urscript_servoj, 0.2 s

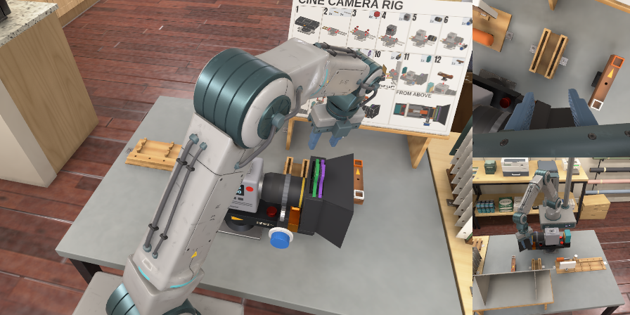R joints 39 26 9 90 10 62 -62, 542 -249 219, 15 16 -98, 45 -89 -7, 47. Torso joints 580. Base. Camera -112 -196 795, 68 18 -71, 23 -97 -2
servoj([0.6744, 0.4544, 0.1516, 1.5720, 0.1688, 1.0762, -1.0778])
rq_move(145)
set_torso([0.580])
set_base([0.000, 0.000, 0.0000])

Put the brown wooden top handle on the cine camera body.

servoj([0.6363, 0.5932, 0.0653, 1.4222, 0.1113, 1.0730, -0.9000])
set_base([0.000, 0.000, -0.0002])
